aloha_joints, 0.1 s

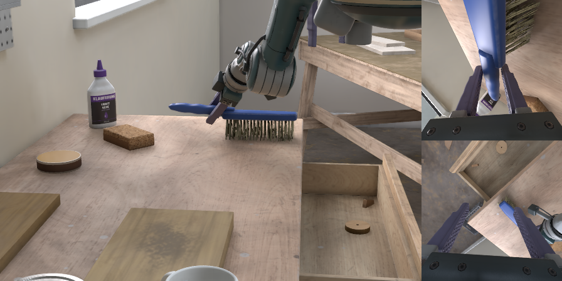R joints 89 35 -84 115 -88 95 -100, 295 -105 235, 0 0 -100, 0 100 0, 80. L joints 18 3 -32 80 -14 -52 95, 479 81 59, 75 -4 -66, -54 54 -64, 32. Torso joints 702. Camera -856 972 449, 80 -53 -27, -55 -83 -1
[0.313, 0.053, -0.553, 1.396, -0.252, -0.905, 1.665, 0.40, 1.553, 0.618, -1.465, 2.010, -1.543, 1.663, -1.748, 1.00, 0.702]

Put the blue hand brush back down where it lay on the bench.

[0.313, 0.053, -0.553, 1.396, -0.251, -0.904, 1.665, 0.70, 1.553, 0.618, -1.465, 2.010, -1.543, 1.664, -1.748, 1.00, 0.702]
